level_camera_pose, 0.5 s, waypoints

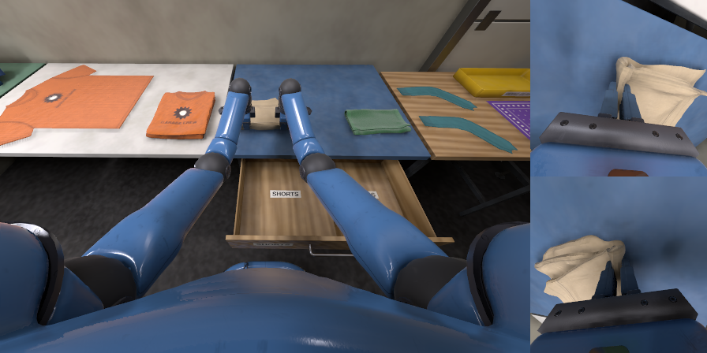R 88 580 661, 0 96 26, -6 26 -96, 14. L -88 580 661, 0 97 26, -5 -26 96, 11. Base. Head 0 57. Camera 1407, 0 84 54, 100 0 0
R522645415500596526494526404014 L478645415500597526495474596011 B500500500 E500500

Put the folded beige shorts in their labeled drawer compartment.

R522643413500595531494531405008 L478643413500595530495470595007
